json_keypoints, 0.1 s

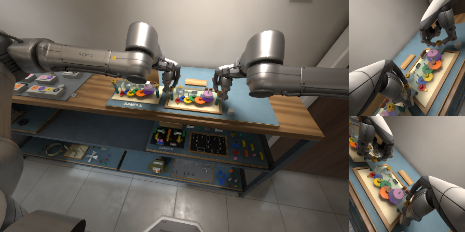R 596 -87 943, -1 -1 -100, 93 37 -1, 8, tips 17 34 122, 19 69 124, 7 47 71, -11 44 63. L 597 101 945, -1 1 -100, -92 40 1, 3, tips 18 -38 122, 18 -69 122, 7 -47 77, -11 -43 69. Base. Camera 134 13 1295, 67 11 -74, 16 -99 0
{"right": {"points": [596.7, -86.6, 1062.9, 582.9, -92.4, 943.0, 608.9, -82.0, 942.8], "thumb": [16.9, 33.9, 122.1], "index": [18.8, 68.6, 123.6], "middle": [6.9, 47.4, 71.1], "ring": [-10.6, 44.5, 62.7]}, "left": {"points": [598.3, 100.6, 1065.2, 586.0, 106.1, 945.4, 607.4, 96.8, 945.0], "thumb": [17.7, -38.2, 121.8], "index": [18.2, -68.5, 122.3], "middle": [6.9, -47.1, 76.8], "ring": [-10.6, -43.2, 68.8]}, "base": [0.0, 0.0, 0.000]}

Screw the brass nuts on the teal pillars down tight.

{"right": {"points": [597.5, -87.5, 1063.1, 585.7, -99.7, 943.2, 607.8, -76.3, 943.0], "thumb": [17.1, 30.7, 122.2], "index": [18.8, 71.4, 123.7], "middle": [6.9, 47.9, 70.5], "ring": [-10.6, 44.4, 62.7]}, "left": {"points": [597.6, 100.3, 1066.5, 591.2, 108.8, 946.6, 603.8, 93.3, 946.4], "thumb": [17.4, -45.0, 119.4], "index": [19.2, -61.5, 120.4], "middle": [6.9, -47.0, 74.0], "ring": [-10.6, -43.2, 65.7]}}
